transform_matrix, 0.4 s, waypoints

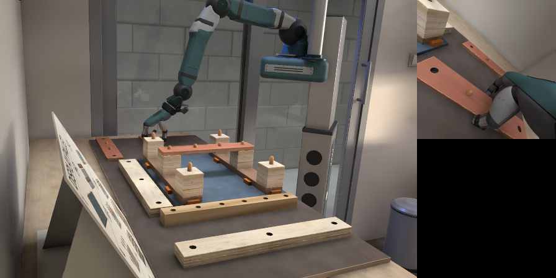R 490 382 27, -1 2 -100, 78 63 0, 33, tips 15 13 124, 15 79 125, 6 44 72. Base. Camera -253 1667 414, 36 -90 -24, -92 -38 5
matrix: -0.626 0.780 -0.008 0.490 0.780 0.626 0.015 0.382 0.017 0.003 -1.000 0.027; gripper: 0.033; thumb: 0.015 0.013 0.124; index: 0.015 0.079 0.125; middle: 0.006 0.044 0.072
base: 0.000 0.000 0.000

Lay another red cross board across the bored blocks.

matrix: -0.628 0.778 -0.006 0.487 0.778 0.628 0.014 0.384 0.015 0.003 -1.000 0.073; gripper: 0.019; thumb: 0.016 0.027 0.122; index: 0.016 0.064 0.123; middle: 0.006 0.044 0.067
